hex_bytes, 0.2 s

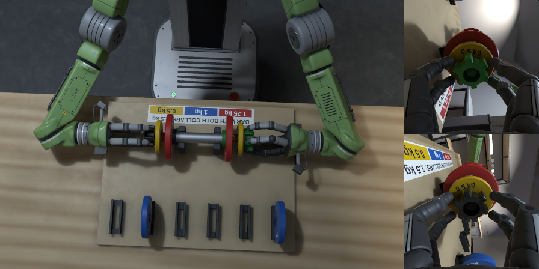R -145 1239 289, 100 0 -4, 0 -99 -15, 56, tips 18 -36 146, 18 36 146, -18 36 147, -18 -36 147. L 130 1239 280, -100 0 3, 1 -99 15, 56, tips 19 36 146, 18 -36 147, -18 -36 146, -18 35 146. Base. Camera 1327, 0 97 23, 100 0 0

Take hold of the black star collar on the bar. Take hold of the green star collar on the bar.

7FD7FB80080B7FC2B1A717FE86F8008007838008007908008008747FF8008008008108012A3A7C7FC7977FF80086E800800869801800786800800800800
